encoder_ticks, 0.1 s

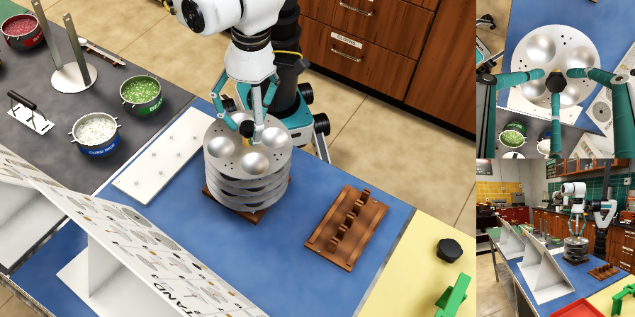R joints 111 46 -93 67 -84 102 -96, 642 -300 189, 0 0 -100, 47 -88 0, 40, tips 0 -27 199, 23 13 199, -23 13 199. Torso joints 285. Base. Camera 1222 -485 879, -59 17 -79, 28 96 0
3310,2570,991,2815,1097,3207,952,40,0,-27,199,23,13,199,-23,13,199,285,0,0,2048

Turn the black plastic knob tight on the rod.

3310,2569,991,2814,1097,3208,950,27,0,-19,199,16,9,199,-16,9,199,285,0,0,2048
